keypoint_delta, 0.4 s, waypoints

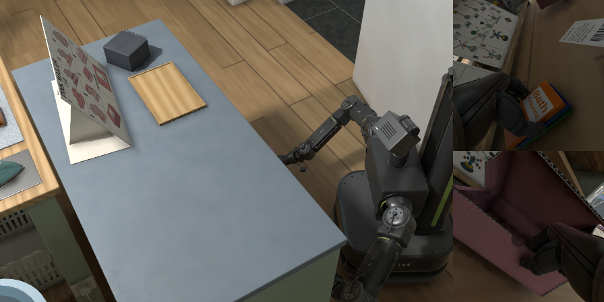R 127 2009 1637, -39 92 -4, -92 -39 -4, 0, tips 13 34 104, 20 44 105, 6 44 105, -8 36 47, -18 35 42. L 180 2046 1104, 0 100 0, 86 0 -51, 47, tips 13 -9 104, 17 -68 105, 3 -69 105, -11 -69 102, -24 -64 91. Base. Camera 2089, -4 75 66, 100 5 0

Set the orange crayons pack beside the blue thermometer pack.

R500500500499500500499499500t504525487i496484492m498484490r500500500l500500500 L500504501504500498497500502t500502500i500498500m500498500r500498500l500498500 B500500500
